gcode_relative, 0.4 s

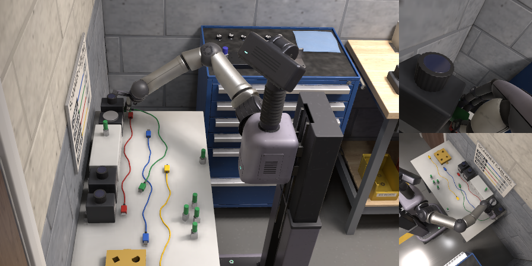R 526 -445 53, 33 -1 -94, -10 -99 -2, 14, tips 9 27 104, 19 52 105, 5 54 105, -8 36 47. Base. Camera 393 1214 1311, -8 -76 -64, -100 6 5

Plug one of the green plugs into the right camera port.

G91 G1 X-3.5 Y-1.1 Z0.6 A0.1 B0.0 C0.9 S0.0
M100 (thumb) -4.8 -21.0 12.0
M100 (index) 1.8 12.6 5.5
M100 (middle) 0.7 9.7 4.8
M100 (base) 0.3 0.1 0.1
